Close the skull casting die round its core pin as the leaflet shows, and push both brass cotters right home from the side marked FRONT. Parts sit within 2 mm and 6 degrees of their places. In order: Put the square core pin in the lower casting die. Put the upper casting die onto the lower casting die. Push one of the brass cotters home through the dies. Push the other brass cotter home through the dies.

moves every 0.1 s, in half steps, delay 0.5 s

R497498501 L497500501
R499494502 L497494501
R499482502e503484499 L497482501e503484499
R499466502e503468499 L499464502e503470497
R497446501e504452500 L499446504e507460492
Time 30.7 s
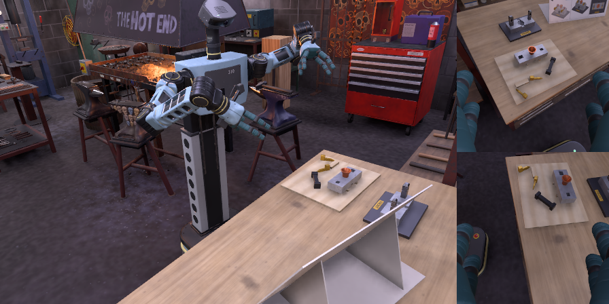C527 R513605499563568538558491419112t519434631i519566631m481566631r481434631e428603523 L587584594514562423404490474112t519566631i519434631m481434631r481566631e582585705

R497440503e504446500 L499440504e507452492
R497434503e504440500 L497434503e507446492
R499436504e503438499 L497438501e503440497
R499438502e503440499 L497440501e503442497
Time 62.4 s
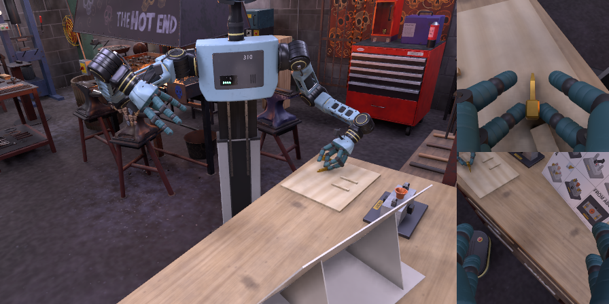C527 R460580461573568497504491400112t519434631i519566631m481566631r481434631e403579529 L590667543429565472463500593029t519523631i519477631m481487629r481512629e591619624

L504420480500476500500
L507404462500460500500
L510402442500444500500
L512410425499434502500
L515424413497426501500
L515436409497424501500
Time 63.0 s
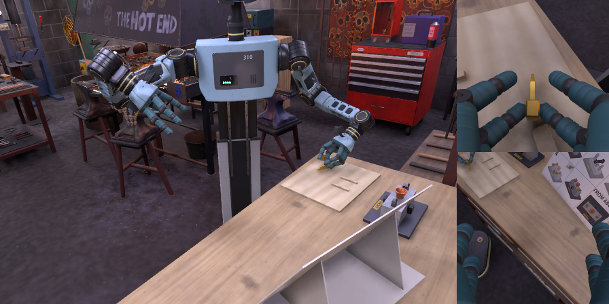C527 R460580461573568497504491400112t519434631i519566631m481566631r481434631e403579529 L590661542430565469459500591029t519523631i519477631m481487629r481512629e591618626

L515446407497422501500
L515456407497420501500
L515462407498420499500
L517466410498420499500
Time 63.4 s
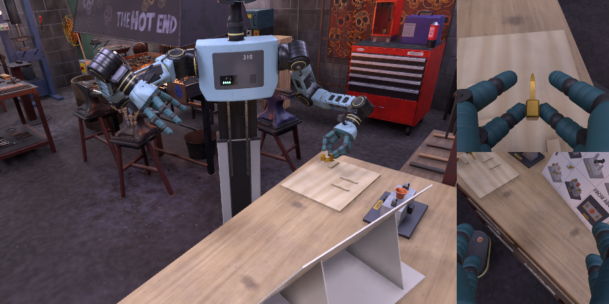C527 R460580461573568497504491400112t519434631i519566631m481566631r481434631e403579529 L592647531444565449432499573029t519523631i519477631m481487629r481512629e587620626

L517470410496422499500e459548425
L517476410496424499500
L517480410496426499500
L517486408498428499500
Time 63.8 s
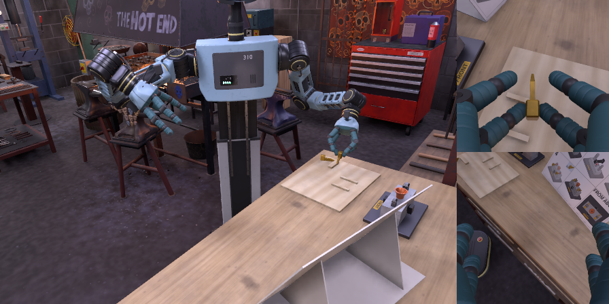C527 R460580461573568497504491400112t519434631i519566631m481566631r481434631e403579529 L595640515470566431408499539029t519523631i519477631m481487629r481512629e582625621

L518492406498428499500
L521500403498428499500
L524514397499426497500
L525530398501428498500e442496369
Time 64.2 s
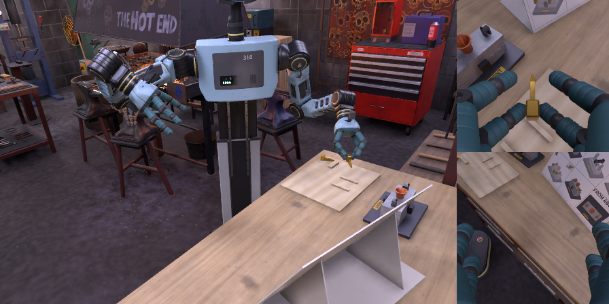C527 R460580461573568497504491400112t519434631i519566631m481566631r481434631e403579529 L599636499505565424400500493029t519523631i519477631m481487629r481512629e576632609

L525550409501434498500e452488388
L525566426499444497500
L520568450499460497500
L514560469499474497500
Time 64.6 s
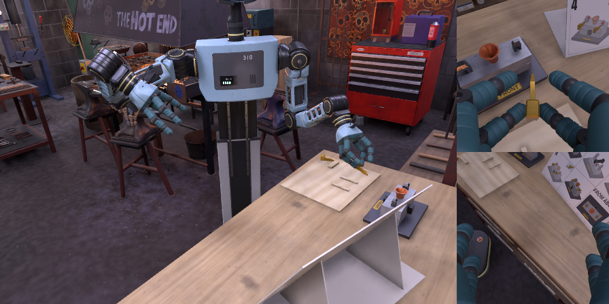C527 R460580461573568497504491400112t519434631i519566631m481566631r481434631e403579529 L603637485530565430409499460029t519523631i519477631m481487629r481512629e566636589

L508540486
hold
hold
hold
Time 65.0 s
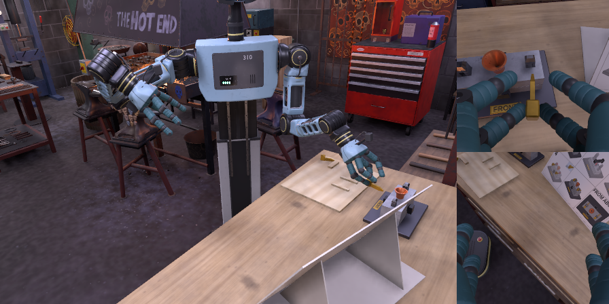C527 R460581461573568497504491400112t519434631i519566631m481566631r481434631e403579529 L608646472551565444427499432029t519523631i519477631m481487629r481512629e560635573

hold
hold
L505500498501498503500
L509500495503494503500
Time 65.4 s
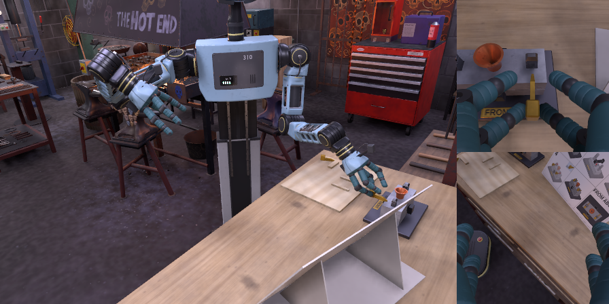C527 R460580461573568497504491400112t519434631i519566631m481566631r481434631e403579529 L609651470555565447431500428029t519523631i519477631m481487629r481512629e559634571

L513500490
L515500489
L518500488
L520498487
L522500483
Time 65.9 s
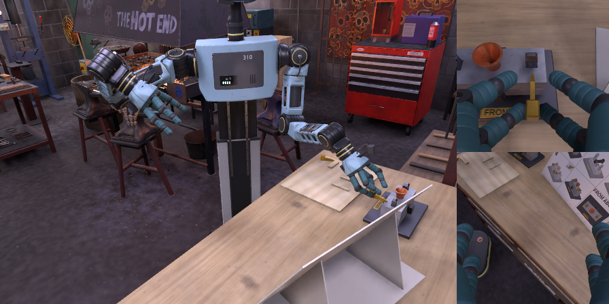C527 R460580461573568497504491400112t519434631i519566631m481566631r481434631e403579529 L610651470555566448432500427029t519523631i519477631m481487629r481512629e559634570

L524502482
L525502480
L525502480
L524500482
